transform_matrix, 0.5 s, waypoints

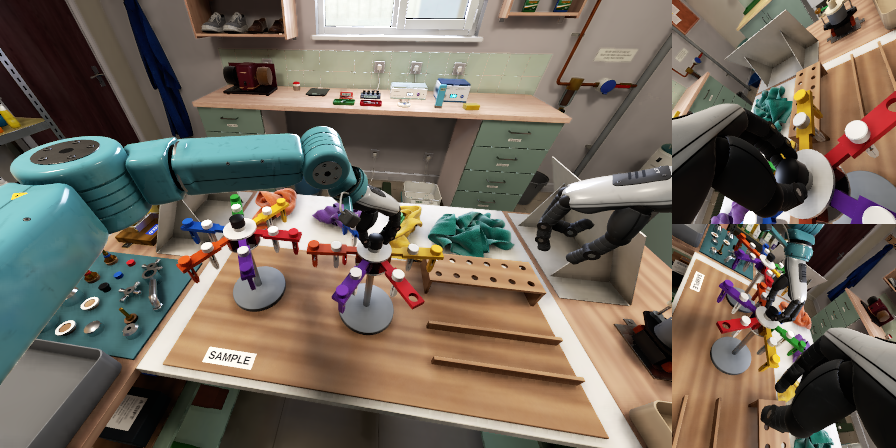R 420 -274 371, 0 0 -100, 54 84 0, 9, tips 15 29 124, 15 64 125, 6 43 74. L 505 -19 273, 0 1 -100, -56 83 1, 23, tips 15 -28 124, 24 -66 125, 7 -67 125. Base. Head 8 41. Camera 133 12 630, 75 10 -65, 14 -99 0
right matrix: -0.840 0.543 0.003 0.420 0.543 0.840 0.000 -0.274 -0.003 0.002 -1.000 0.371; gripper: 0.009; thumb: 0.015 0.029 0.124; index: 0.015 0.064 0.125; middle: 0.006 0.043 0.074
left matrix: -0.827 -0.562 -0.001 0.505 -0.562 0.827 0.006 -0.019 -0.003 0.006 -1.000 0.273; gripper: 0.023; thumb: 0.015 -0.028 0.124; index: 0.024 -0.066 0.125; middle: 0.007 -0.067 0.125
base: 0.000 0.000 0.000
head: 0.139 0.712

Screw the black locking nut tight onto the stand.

right matrix: -0.840 0.543 0.004 0.420 0.543 0.840 0.000 -0.274 -0.003 0.002 -1.000 0.371
left matrix: -0.496 -0.868 0.005 0.506 -0.868 0.497 0.003 -0.018 -0.005 -0.003 -1.000 0.277; gripper: 0.008; thumb: 0.017 -0.044 0.119; index: 0.023 -0.058 0.123; middle: 0.006 -0.056 0.121
